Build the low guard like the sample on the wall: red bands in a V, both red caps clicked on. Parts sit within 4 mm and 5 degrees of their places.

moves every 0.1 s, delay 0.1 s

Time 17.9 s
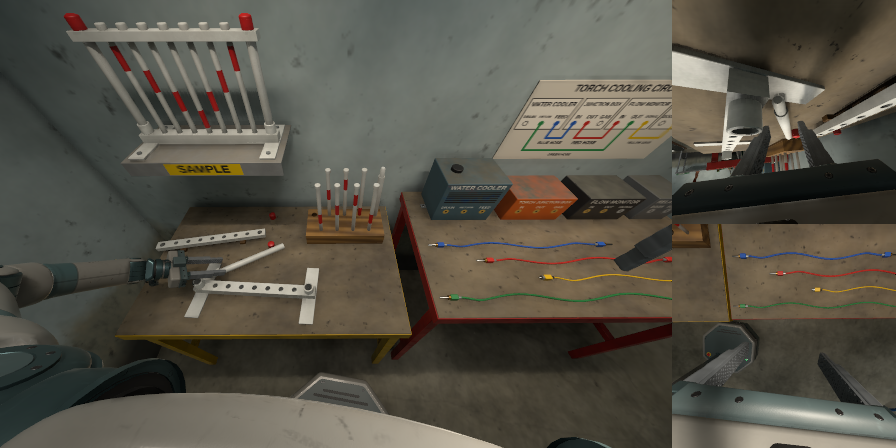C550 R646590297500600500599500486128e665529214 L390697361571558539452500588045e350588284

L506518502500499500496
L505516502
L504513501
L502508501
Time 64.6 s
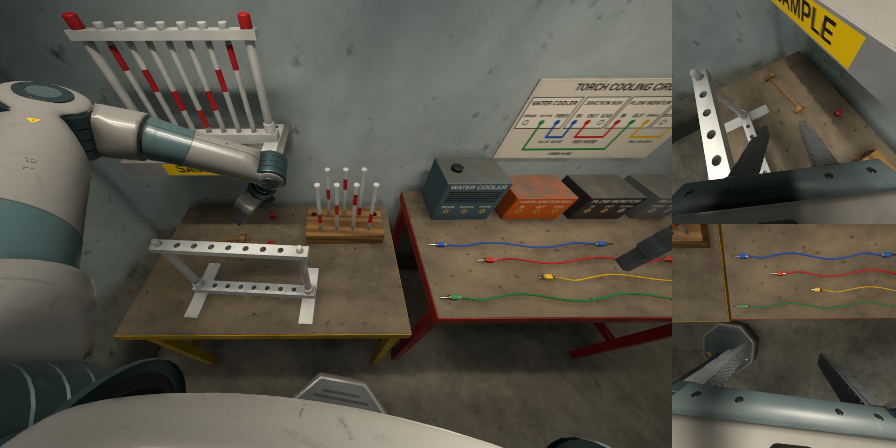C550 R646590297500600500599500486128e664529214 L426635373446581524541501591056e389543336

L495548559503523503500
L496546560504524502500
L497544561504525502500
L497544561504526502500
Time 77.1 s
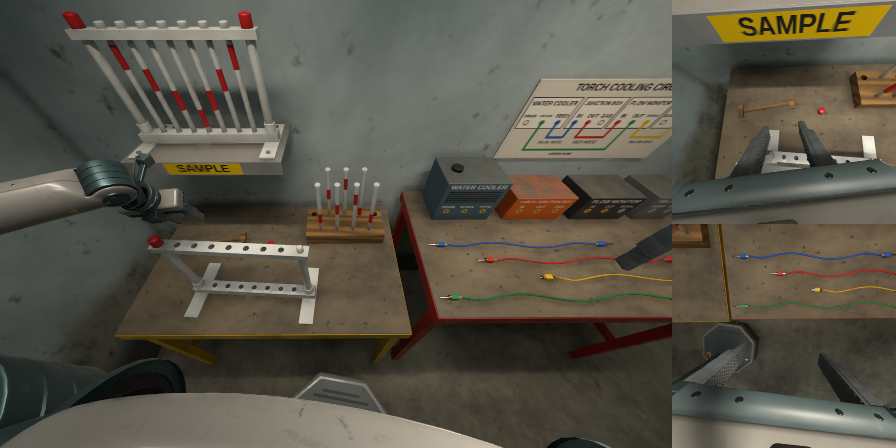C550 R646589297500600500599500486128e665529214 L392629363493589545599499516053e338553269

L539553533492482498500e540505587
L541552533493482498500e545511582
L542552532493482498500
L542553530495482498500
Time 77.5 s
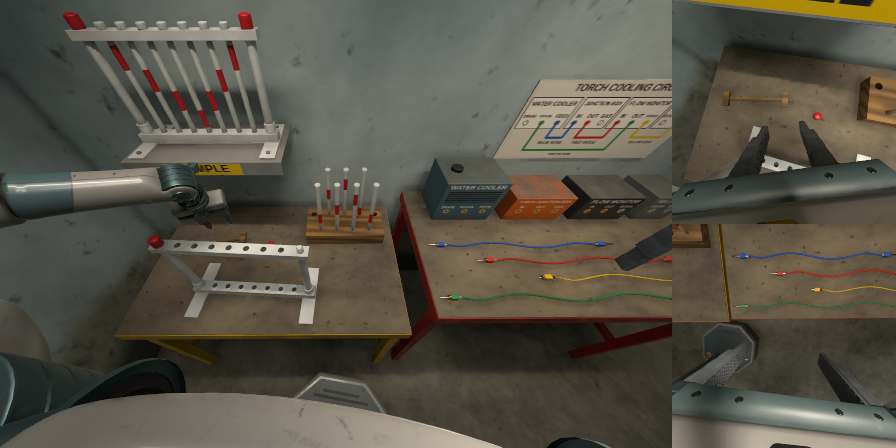C550 R646589297500600500599500486128e665529214 L405647374487593534594500535056e349555296

L541555528496482498500
L540556526497483498500
L540558525498484498500
L538559523499485498500
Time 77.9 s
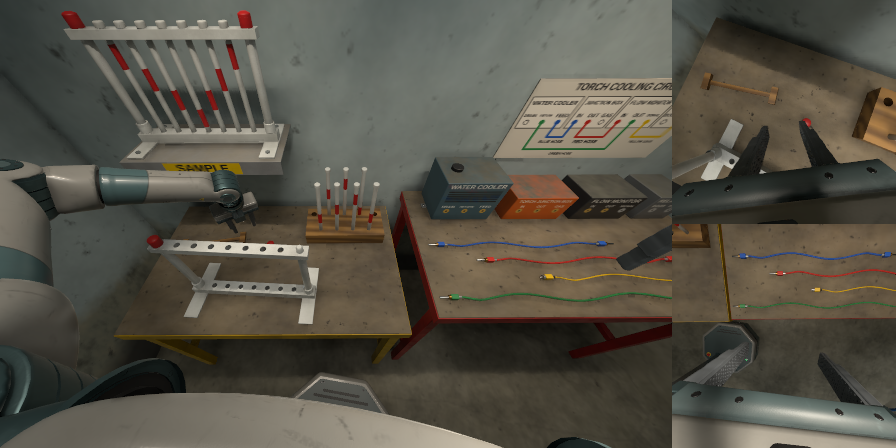C550 R646589297500600500599500486128e664529214 L417664383483595526585501553056e365562317

L536561520500486498500
L529560515500489499500
L521557510501492499500
L512546506
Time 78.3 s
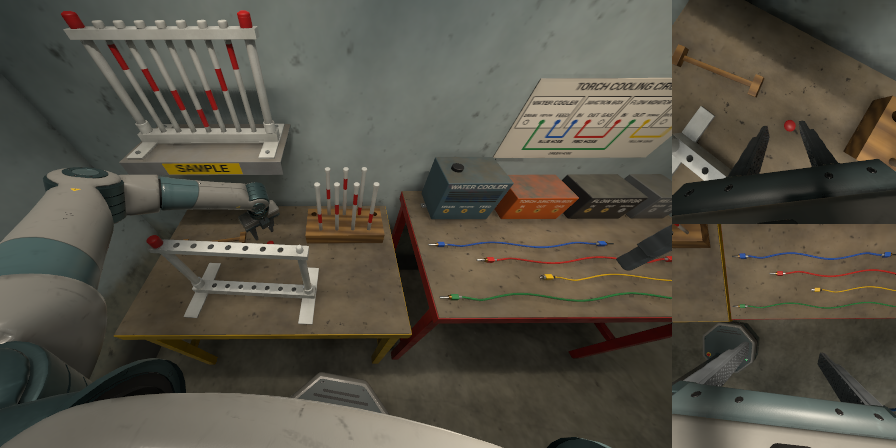C550 R646589297500600500599500486128e664529214 L428683389481596522576501565056e381574328

L505533502
L501519500
hold
L499503499500500500500
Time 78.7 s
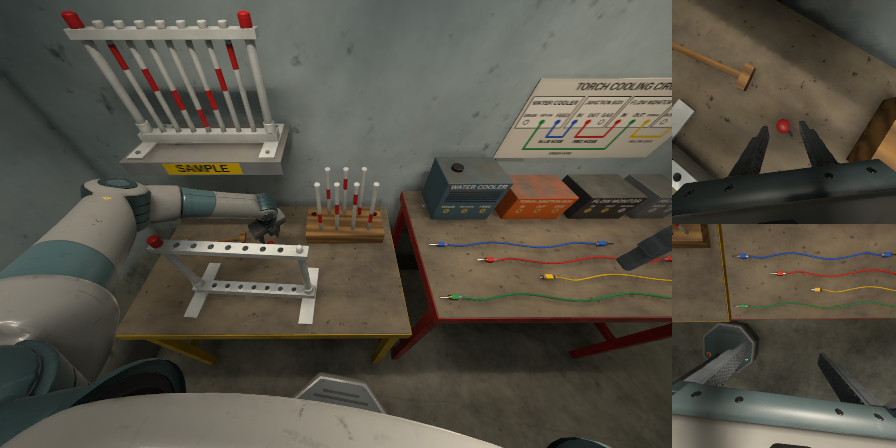C550 R646589297500600500599500486128e664529214 L430693390480595522574500567056e388582330

hold
hold
hold
L498505500500500500495
L497511501500500500492
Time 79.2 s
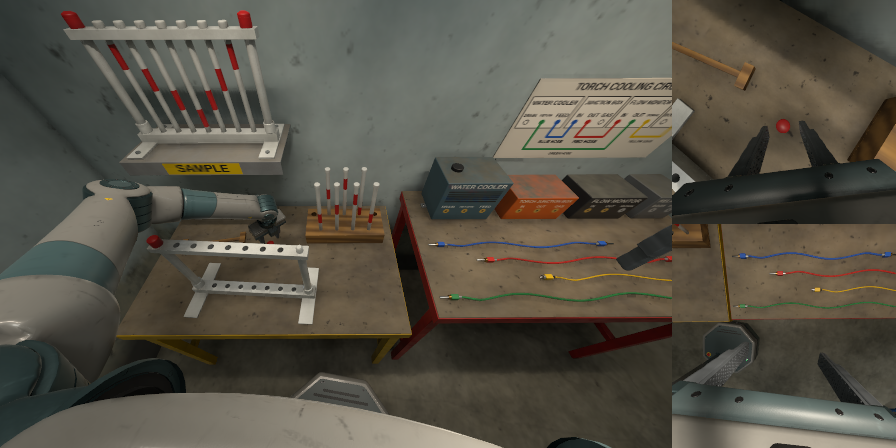C550 R646589297500600500599500486128e664529214 L430694390480596522574500567056e388583330

L496519502
L495524503
L495524503e512512501
L496521502
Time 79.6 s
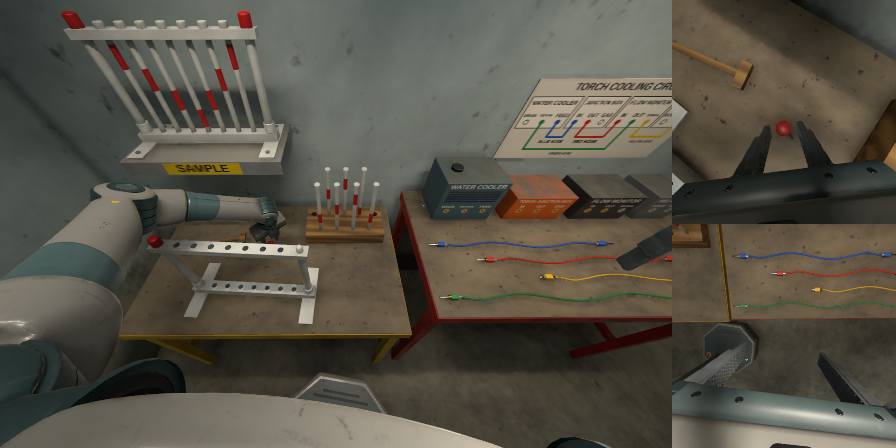C550 R646589297500600500599500486128e664529214 L430699391480596522574500567048e390586330

L497513501
hold
hold
L499500500500500500460
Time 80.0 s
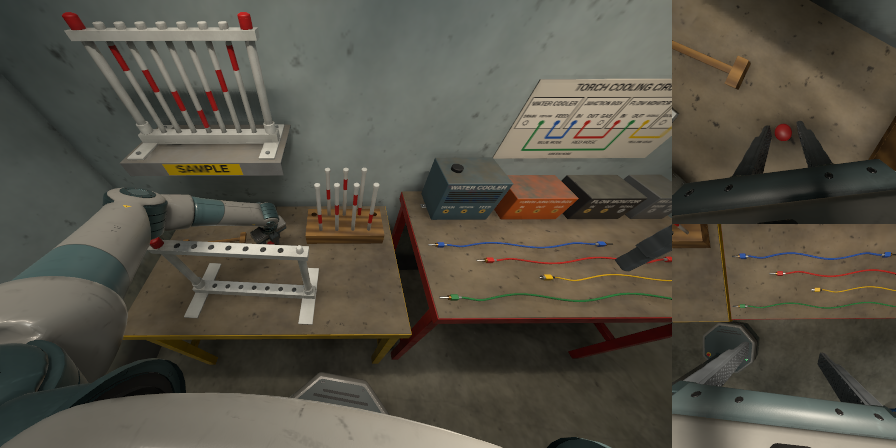C550 R646590297500600500599500486128e664530214 L429705392480596522574500567048e392589330

L499500500500500500460
L499500500500500500470
hold
hold
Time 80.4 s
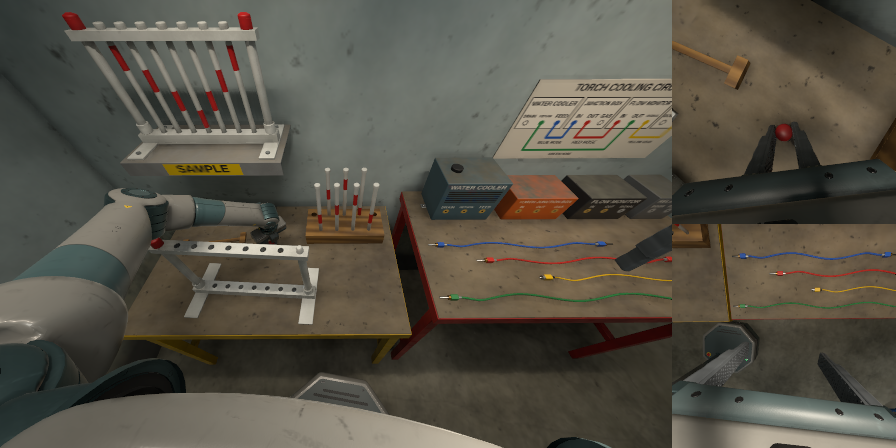C550 R646590297500600500599500486128e664530214 L429705392480596522574500567029e393589330

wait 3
L499493499
L500485499
L500470499
L503456497
L509444492
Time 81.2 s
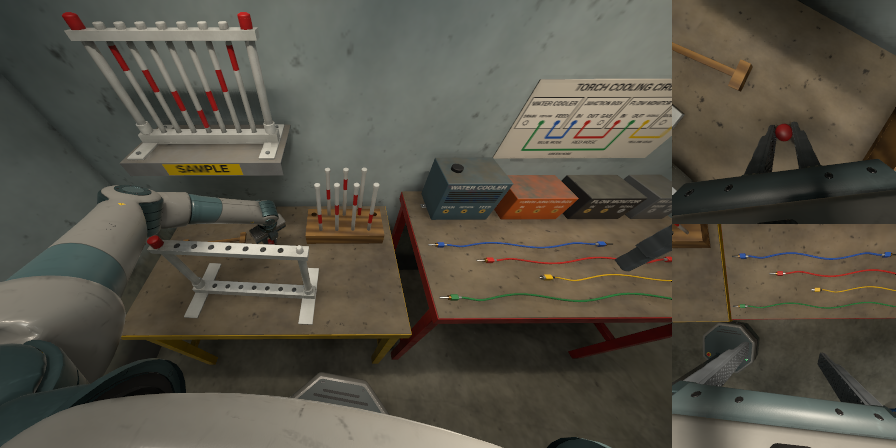C550 R646590297500600500599500486128e664530214 L429700392480595522574500567029e391587330

L515436485500499500500
L522434479
L527434475500498500500
L530435472
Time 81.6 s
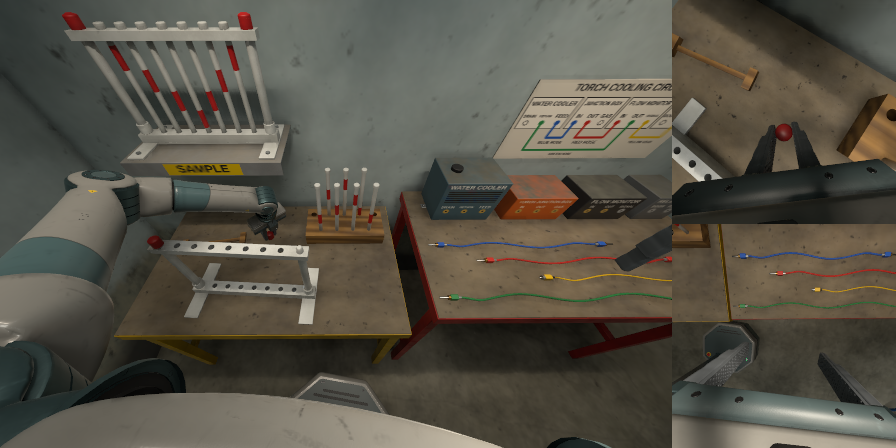C550 R646590297500600500599500486128e665530214 L434681388480595523574499567029e385577330

L531436471499498500500e500468507
L531437468
L532438467
L532439465
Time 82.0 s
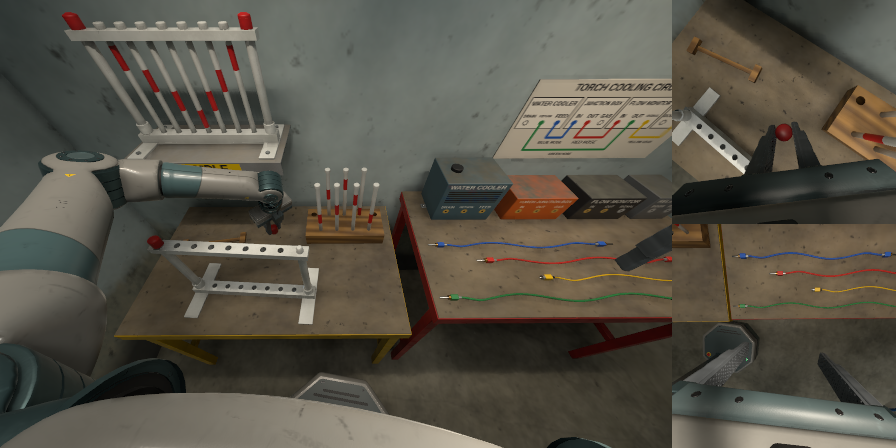C550 R646590297500600500599500486128e664529214 L443661379480595522573499568029e384568331

L531439464
L530437465
L528436466
L527436466
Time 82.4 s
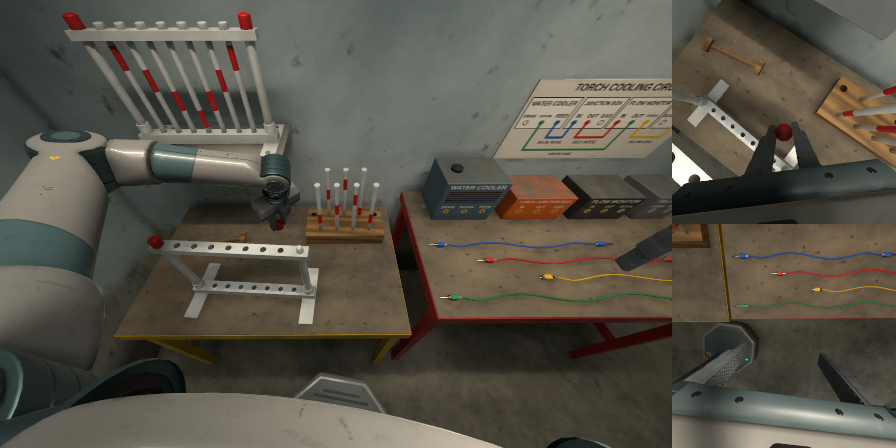C550 R646590297500600500599500486128e664529214 L453642368480595522573499568029e386559334

L527439463e519466511
L530447457499501500500
L533457450
L535472444499502500500
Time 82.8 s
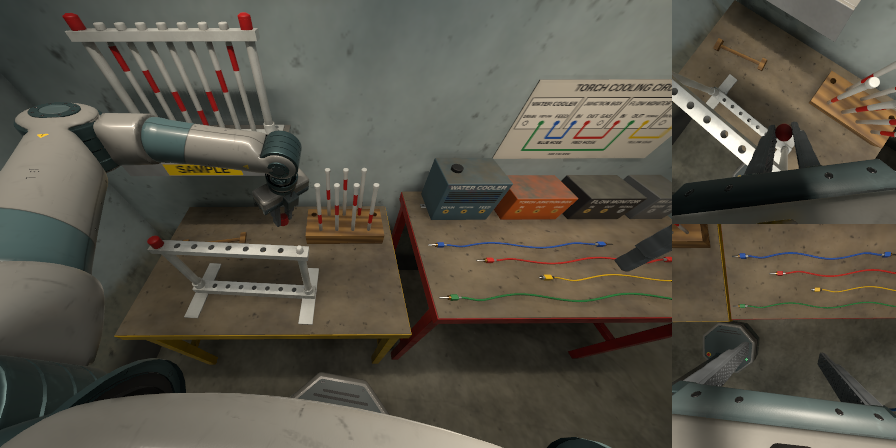C550 R646590297500600500599500486128e664530214 L462624357480595522573499568029e390550337

L535484443
L529497450
L522505461499501500500
L512512476
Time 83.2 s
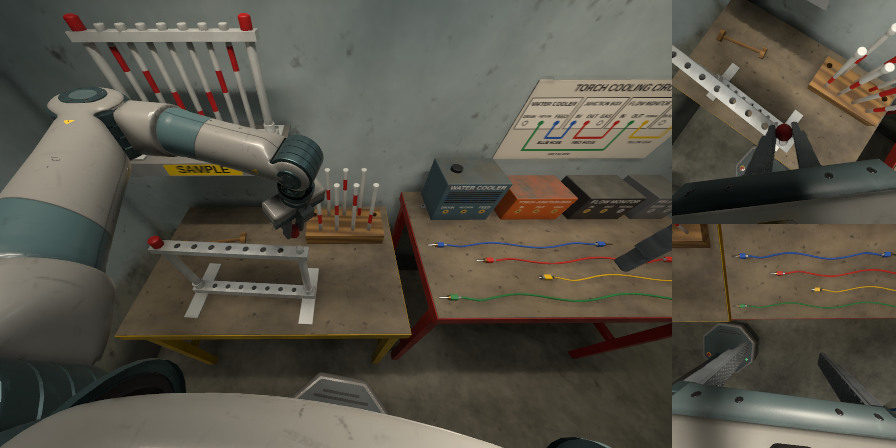C550 R646590297500600500599500486128e664530214 L472619341480595523574499567029e401546342

L506514487
L501511494
hold
hold
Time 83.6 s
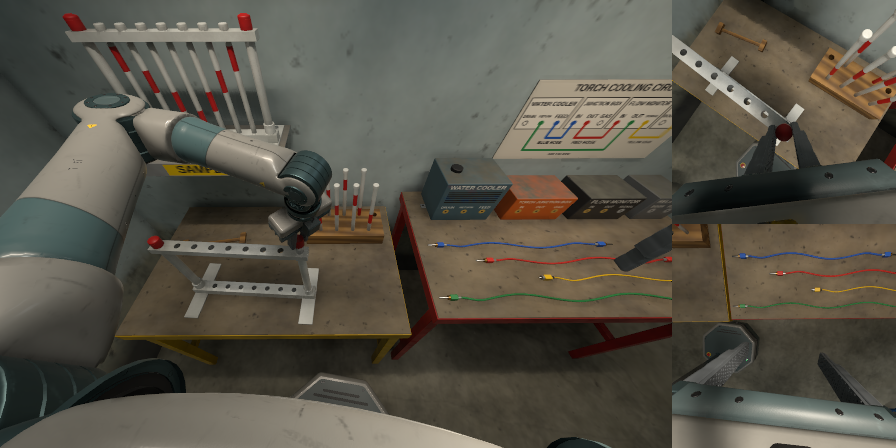C550 R646590297500600500599500486128e664530214 L475623337480596522575500567029e407549344

L499501499
hold
hold
hold
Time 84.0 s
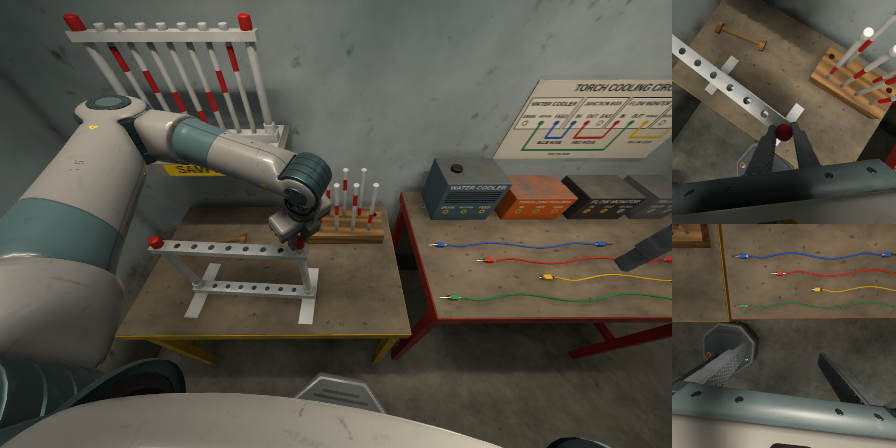C550 R646590297500600500599500486128e664530214 L475623336480596522575500567029e407549344

L498502500
L498506500
L498510500
L498513499
L498514499e501506501
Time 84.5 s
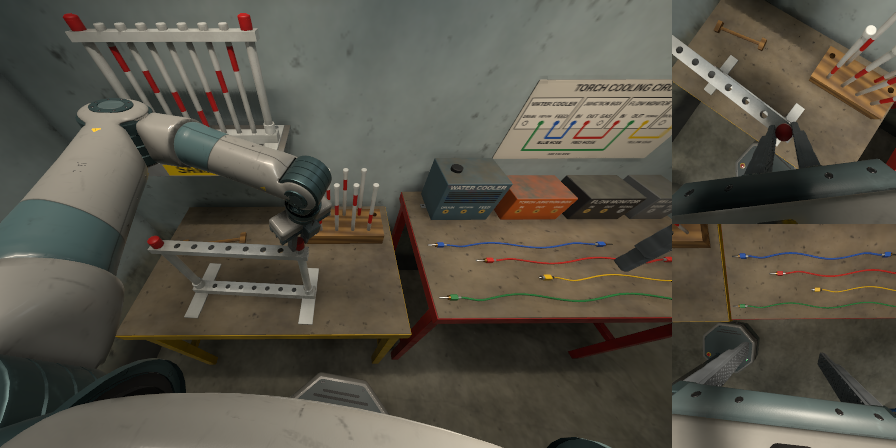C550 R646590297500600500599500486128e664530214 L475626337480596522575500567029e406551344

L499514499e502506501
L499515499e502509500
L499514499
L499513499
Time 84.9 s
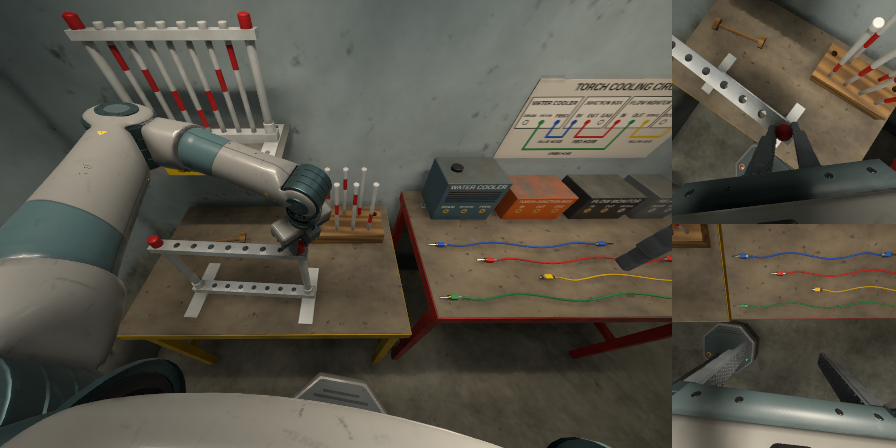C550 R646590297500600500599500486128e664529214 L475630337480596522574500567029e407552344

L499512499
L498513499
hold
hold
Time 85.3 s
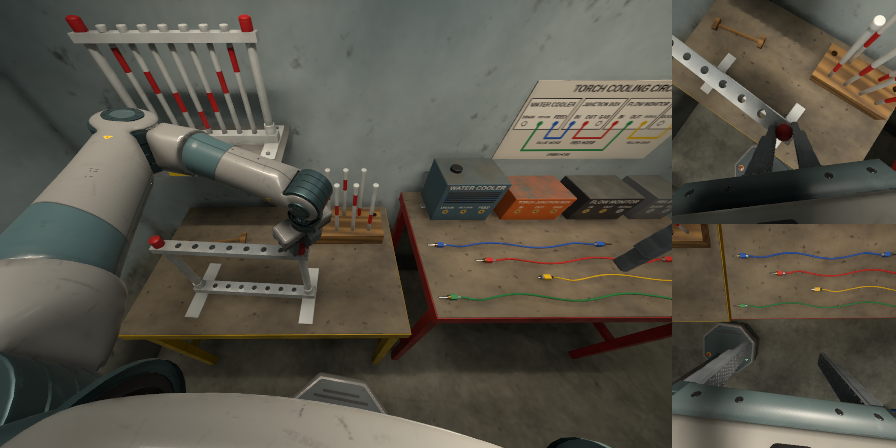C550 R646590297500600500599500486128e664530215 L475631338480595523575500567029e407555345

hold
L498512499
hold
L498511499
L498508499
L498504499
L498500499
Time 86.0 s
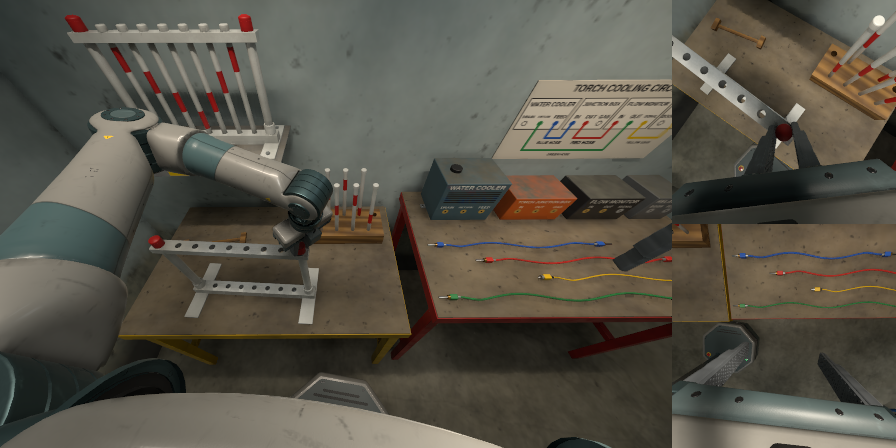C550 R646590298500600500599500486128e664529215 L475631338480595523575500567029e407555345

L498497499
L498496498
hold
L499496498
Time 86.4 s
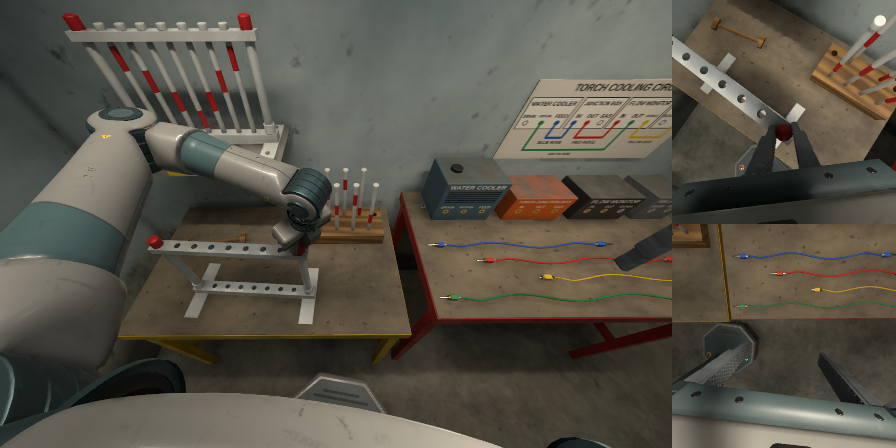C550 R646590297500600500599500486128e664529214 L475631337480595522575500567029e407554344

hold
hold
hold
hold
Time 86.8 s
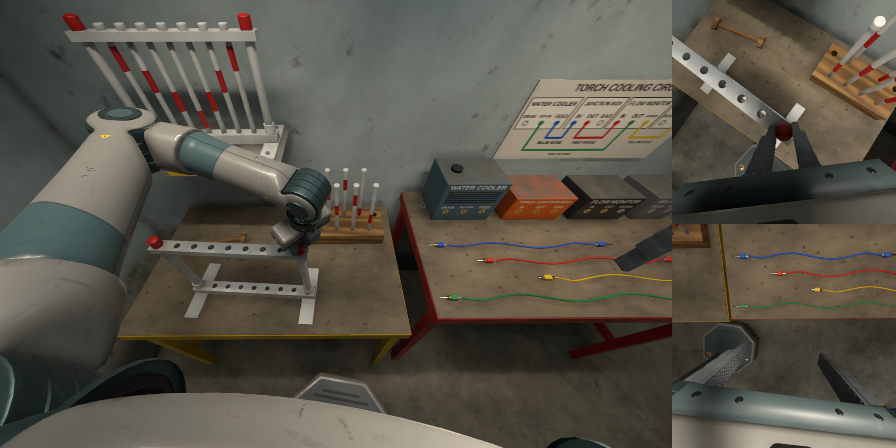C550 R646590297500600500599500486128e664530214 L474631337480595522575500567029e407554344

L499499499500500500521
L499500498
hold
hold
L499501499
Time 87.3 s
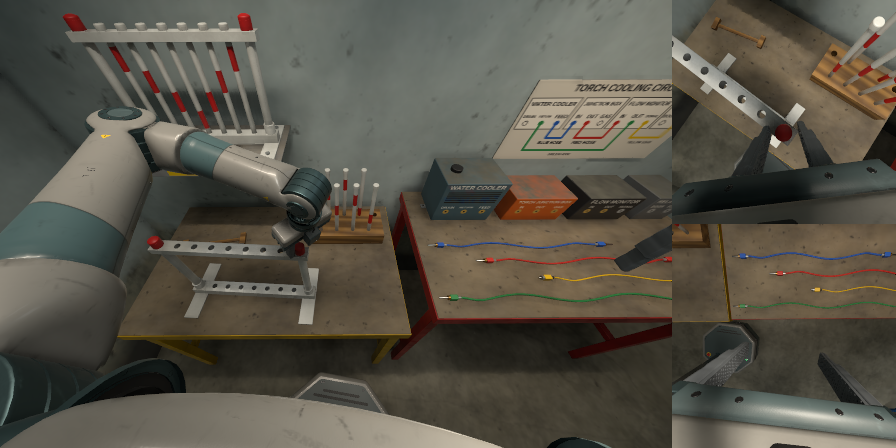C550 R646590297500600500599500486128e664530214 L475631337480595523575500567050e407554344

hold
hold
hold
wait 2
L499494499
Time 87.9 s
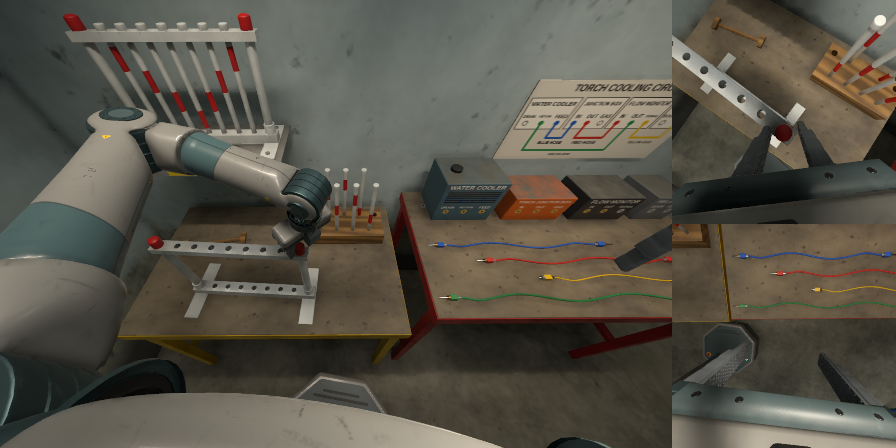C550 R646590297500600500599500486128e664530214 L475631337480595522575500567050e407554344

L500488498
L502477496
L504469495
L505465501499502499500
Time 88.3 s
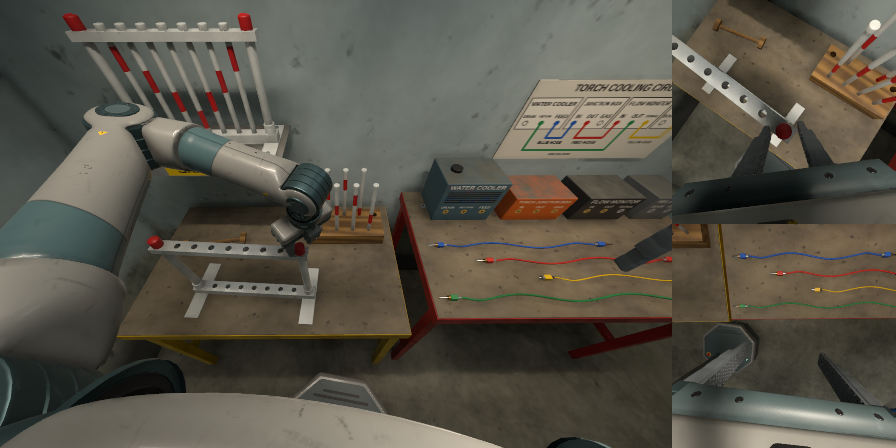C550 R646590297500600500599500486128e664530214 L475627336480595522575500567050e407552344

L506465510498504499497
L508466525497508497500
L510467540495512496500e487478493
L511471552494516495500
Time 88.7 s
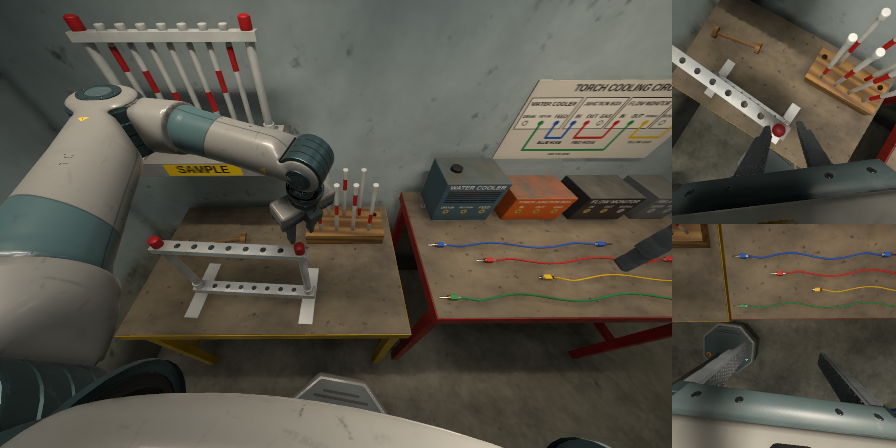C550 R646590297500600500599500486128e664530214 L478616340483596521578500563047e407545344

L511477561493519495497
L509486565493521495500
L508493568493522495500
L506497569493522496500
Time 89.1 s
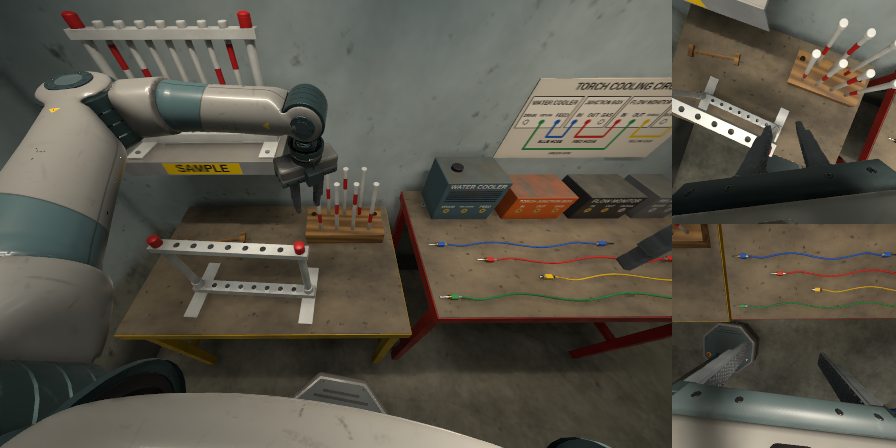C550 R646589297500600500599500486128e664529214 L481608359491598515589501546044e403541342

L504499569493523497500
L503502568493523497500
L502506567494523497500
L501515565494523498500
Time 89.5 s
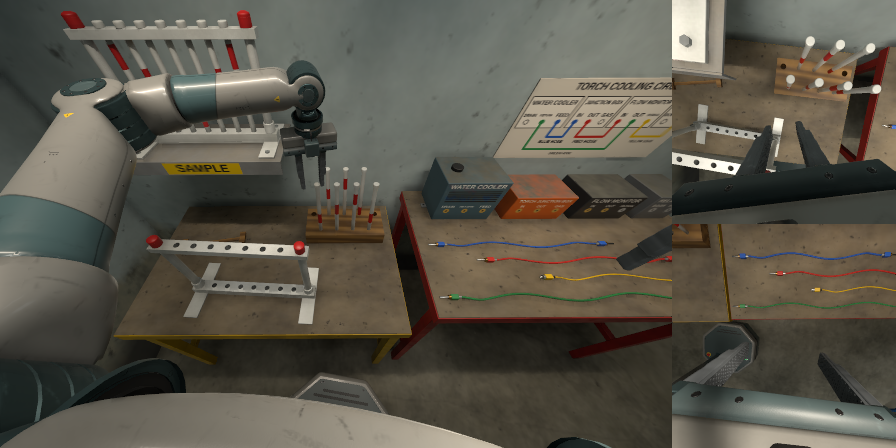C550 R646589297500600500599500486128e664529214 L483608380498600507597501523044e405543343

L500523560495522499500
L500530550496519500500
L499532538497515500500
L499529523
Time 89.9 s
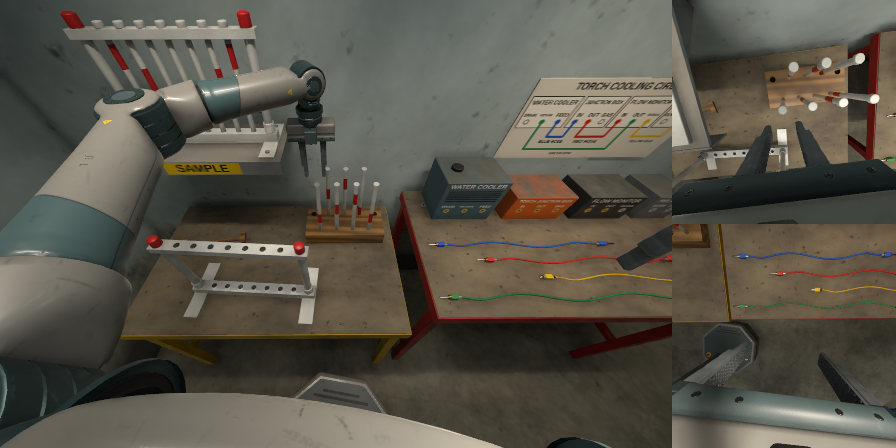C550 R646589297500600500599500486128e664529213 L484615399500600500600500501044e414548346

L498524511
L498515503
hold
hold
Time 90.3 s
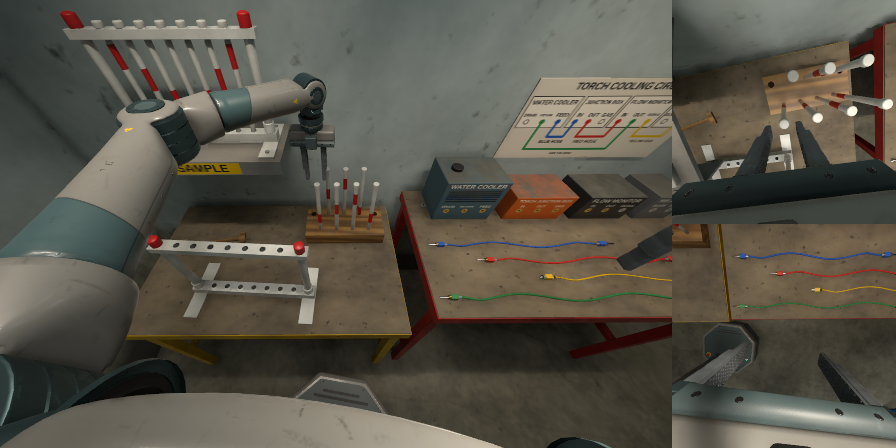C550 R646589297500600500599500486128e664529213 L484622403500600499600500495044e419552347

hold
L500500499
hold
hold
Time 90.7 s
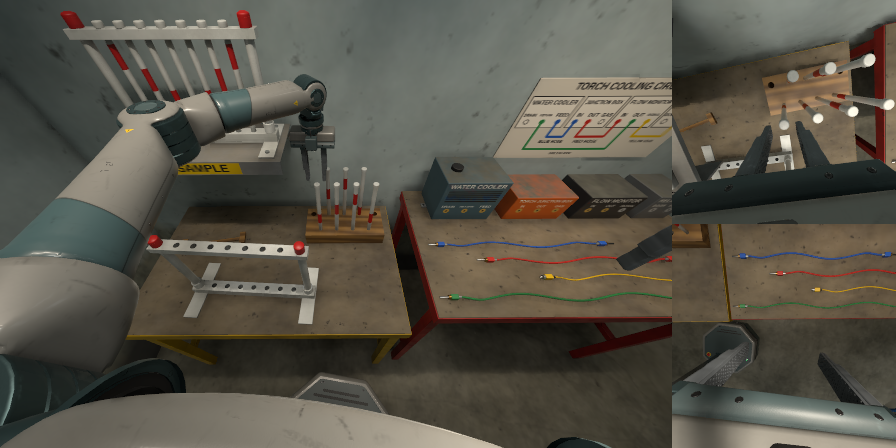C550 R646589297500600500599500486128e664529213 L484622403500600500600500495044e419553347

hold
L499503499
L499507499500500500494
L499514499e505506501
L499519499500500500490e505508501
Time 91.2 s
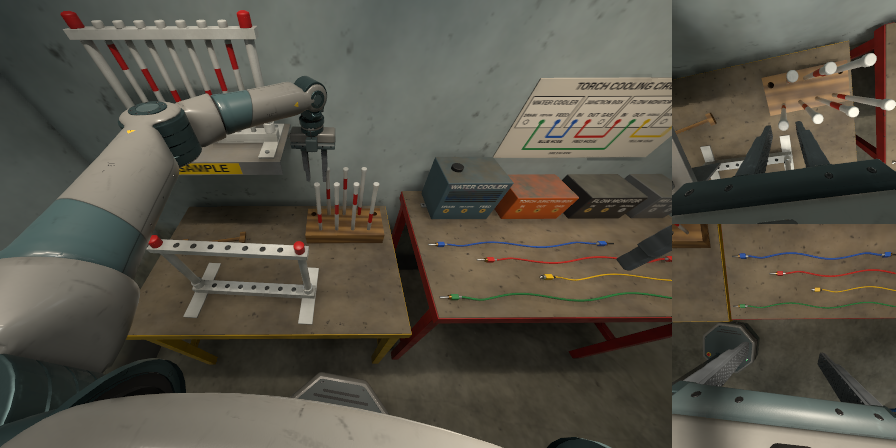C550 R646589297500600500599500486128e664529214 L484624403500600500600500495038e419554347

L499519499
L499517498
hold
hold
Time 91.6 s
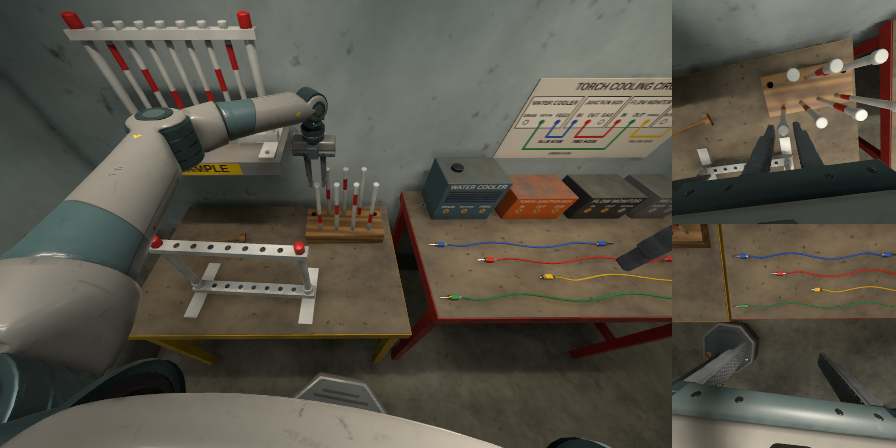C550 R646589297500600500599500486128e664529213 L484630403500600499600500495034e420556347

L498501499
L498500499501500500466
hold
L499499499
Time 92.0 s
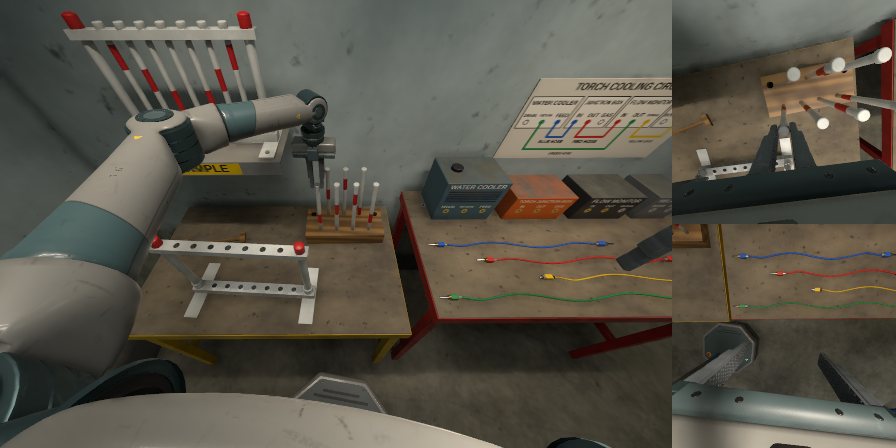C550 R646589297500600500599500486128e664529213 L484631403500600500600500495021e420556347

hold
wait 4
L499493499
L499485499
L499469499
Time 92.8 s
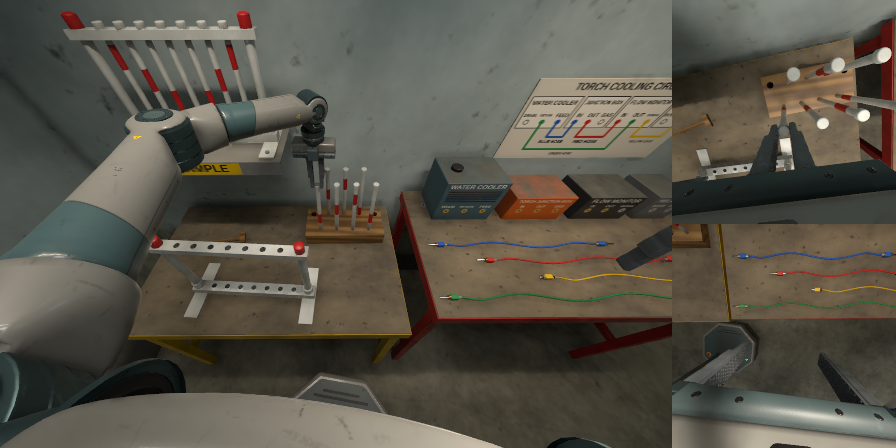C550 R646589297500600500599500486128e664529213 L484630403500600500600500495021e419556347

L498454499
L495442496
L489436492500501500500
L478437483
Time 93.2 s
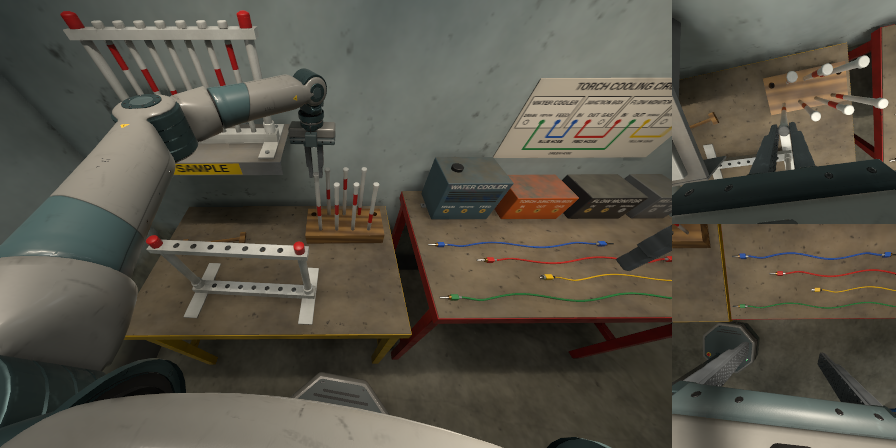C550 R646589297500600500599500486128e664529213 L484617403500600500600500495021e419550347

L467440475500502499500
L458445468
L452448463499502500500
L450452460499501500500
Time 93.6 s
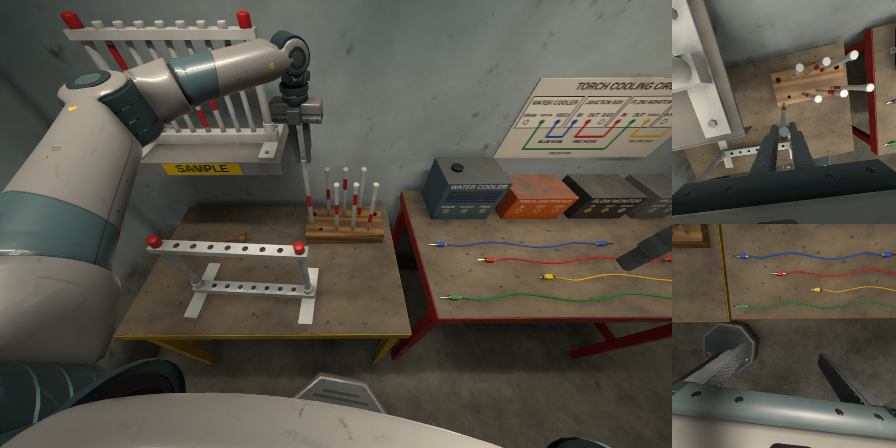C550 R646589297500600500599500486128e664529213 L474599396500600501600500493021e408541344

L449455458
L450458455499499500500
L450459453e450483469
L451458452499498500500e453480467
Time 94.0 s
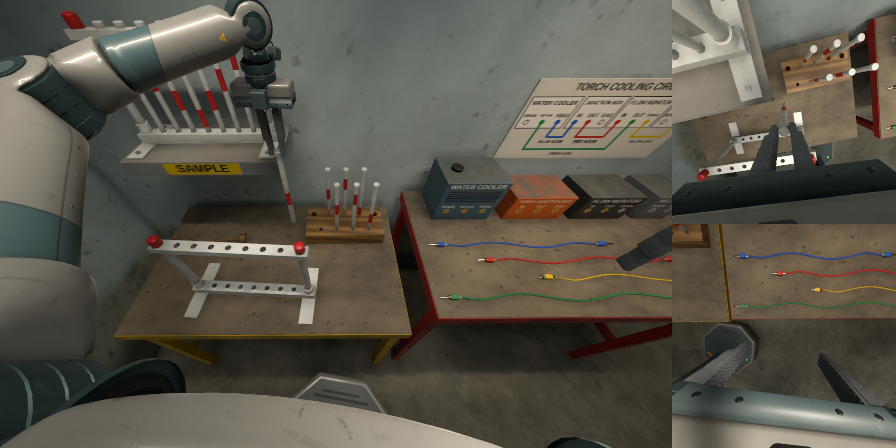C550 R646589297500600500599500486128e664529213 L459585383500600501600500493021e392535336

L453456452499497500500e455473463
L455454452499496500500e460470462
L456452453499495500500e463466459
L455455453e463474458
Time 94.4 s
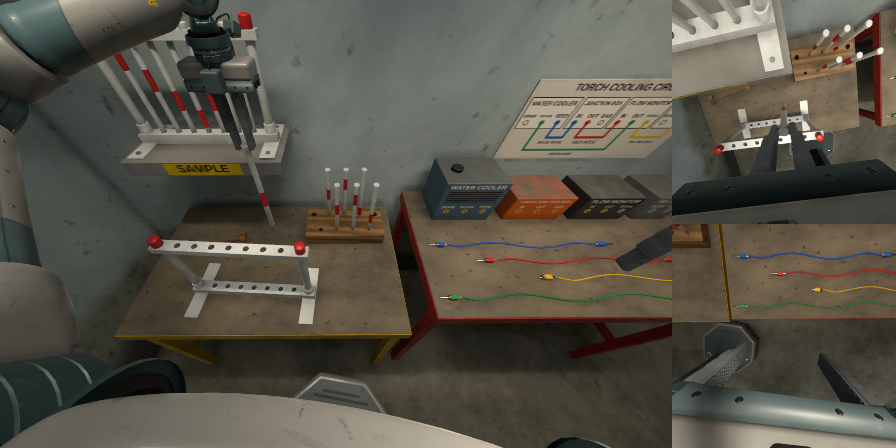C550 R646590297500600500599500486128e665530214 L445572369500600501600500496021e378528325

L452459452e462478454
L448465451499500500500e461486452
L446470451499502500500e461494451
L446475452499503500500e463501453
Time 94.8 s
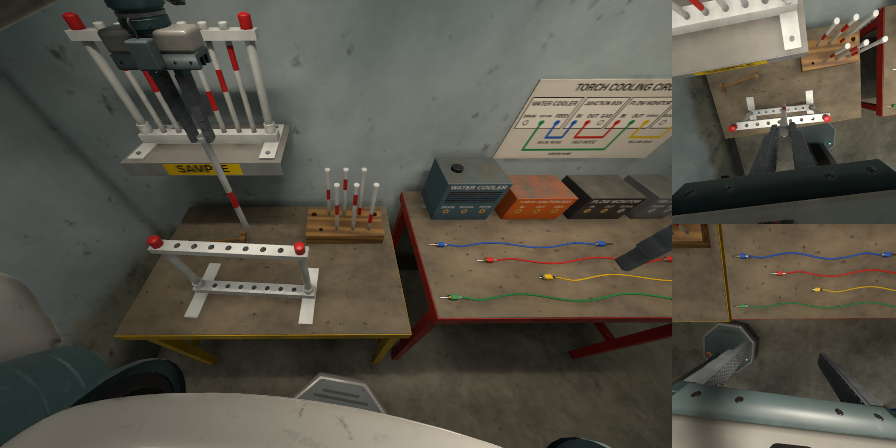C550 R646590297500600500599500486128e664530214 L430559355500600501600500498021e365520311

L449479455e467502454
L458487464499502500500e473505462
L469495473
L482504483
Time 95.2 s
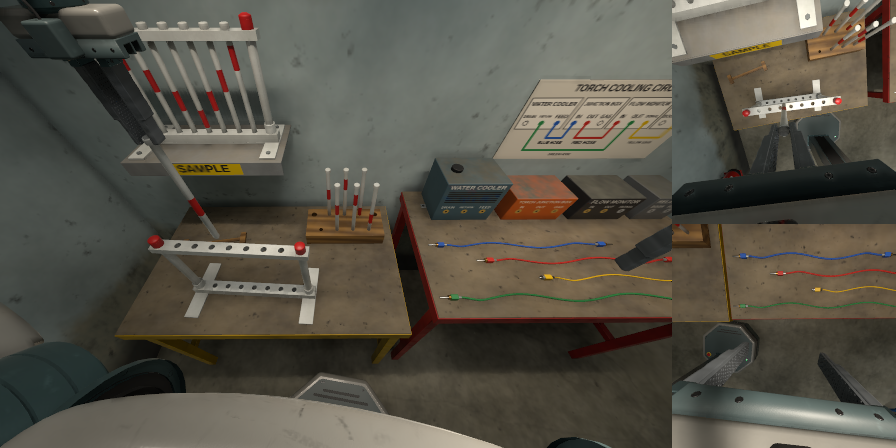C550 R646590297500600500599500486128e665530214 L416553342500600500600500495021e354520296

L491509491500501500500
L497508496
L499505498
hold
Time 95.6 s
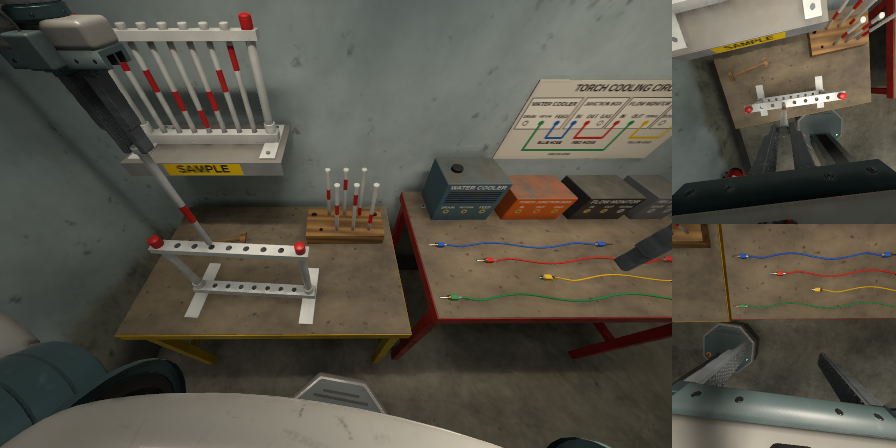C550 R646590297500600500599500486128e665529214 L412556339500600500600500494021e351523292

hold
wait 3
L499500498
L499501497
L499503497
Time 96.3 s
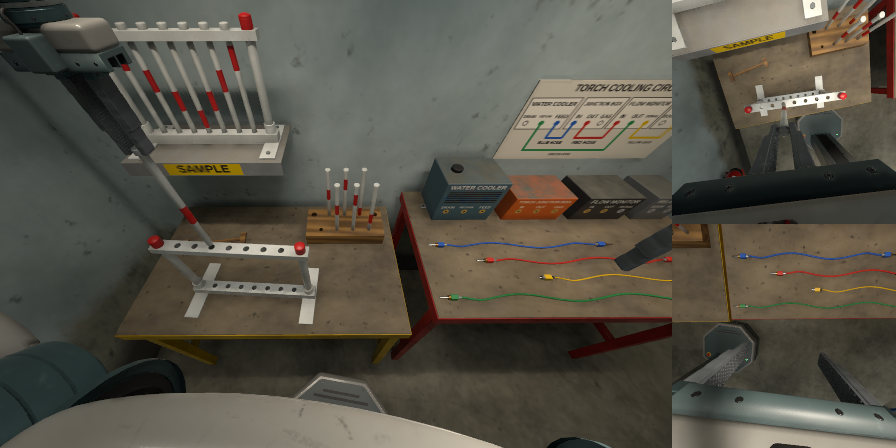C550 R646590297500600500599500486128e665529214 L412556339500600500600500494021e351524291

L499504498
L499505499
L499506499
L500507499
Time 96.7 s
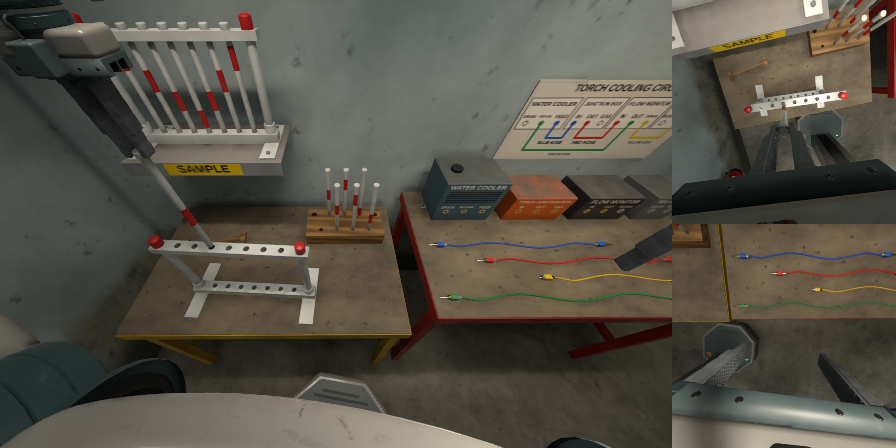C550 R646590297500600500599500486128e665529214 L412558339500600500600500494021e350524291

L500507498
L500506498
L500505498
L499504499
